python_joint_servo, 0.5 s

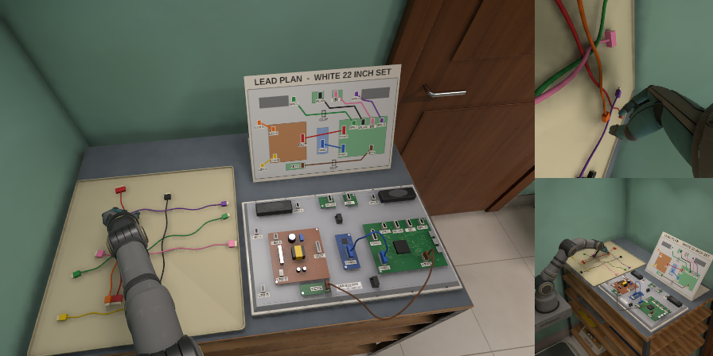R joints 3 39 28 83 -13 6 -66, 661 199 876, 69 -21 -69, 30 95 1, 12, tips 13 22 105, 13 56 106, 5 36 62. Torso joints 424. Base. Camera 208 -112 1601, 58 -7 -81, -12 -99 0
arm.servo_j([0.053, 0.679, 0.484, 1.455, -0.231, 0.099, -1.151])
arm.gripper.move(0.012)
arm.move_thumb(0.013, 0.022, 0.105)
arm.move_index(0.013, 0.056, 0.106)
arm.move_middle(0.005, 0.036, 0.062)
torso.move(0.424)
base.move(0.000, 0.000, 0.000)

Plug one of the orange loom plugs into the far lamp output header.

arm.servo_j([-0.010, 0.671, 0.405, 1.495, -0.221, 0.027, -1.116])
arm.move_thumb(0.013, 0.023, 0.104)
arm.move_middle(0.005, 0.037, 0.062)
